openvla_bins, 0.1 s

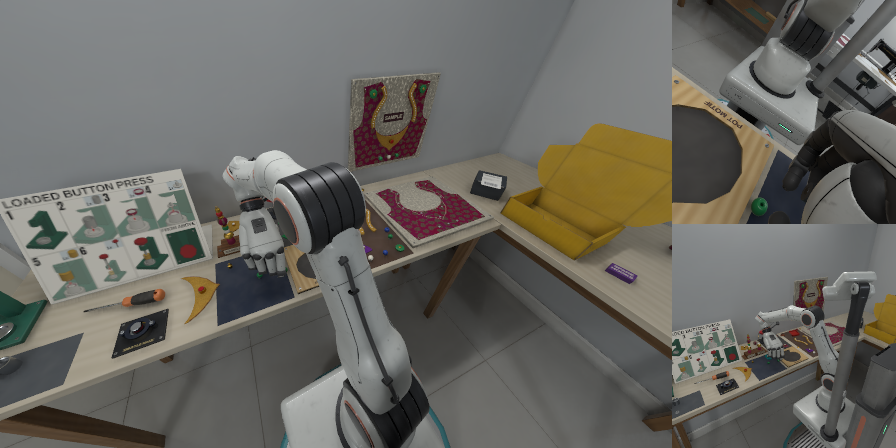R -179 134 696, 1 77 64, 40 58 -71, 13, tips 24 42 155, 25 91 157, 9 62 105, -14 57 94, -30 55 85. Base. Camera 595, 0 -75 -66

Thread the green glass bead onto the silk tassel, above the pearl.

130 131 131 128 128 128 24 128 128 128 128 128 128 128 128 128 128 128 128 128 128 128 128 128 128
